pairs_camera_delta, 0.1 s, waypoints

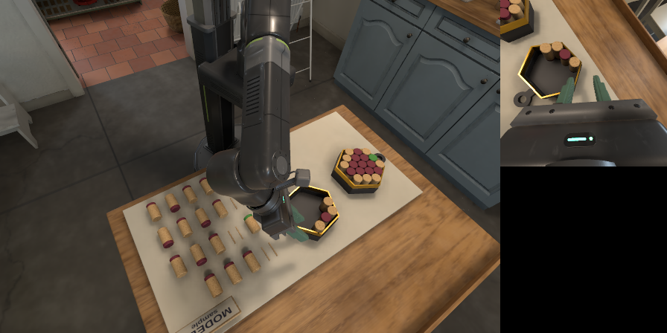R 108 132 571, 60 55 58, 5 70 -72, 36. Base. Camera 632, 4 -56 -83

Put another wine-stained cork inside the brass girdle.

position x=-41 y=+12 z=-3 rotation rx=-5.4 ry=-6.2 rz=+5.1 | base forward=+0 left=+0 turn_left=+0.0
